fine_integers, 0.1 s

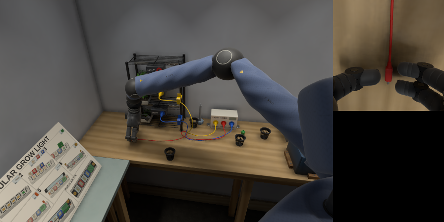R 920 208 26, 6 12 -99, -87 49 0, 22, tips 0 -23 159, 15 22 160, -15 21 160. Base. Camera -54 334 820, 79 -27 -55, -35 -94 -5
92048,20842,2589,-15286,26108,1029,2217,0,-2303,15872,1517,2207,16002,-1517,2122,15980,0,0,0

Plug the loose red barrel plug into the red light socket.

92018,21111,894,-15266,26099,1001,2192,0,-2346,15883,1517,2236,16042,-1517,2142,15974,5,-4,-4
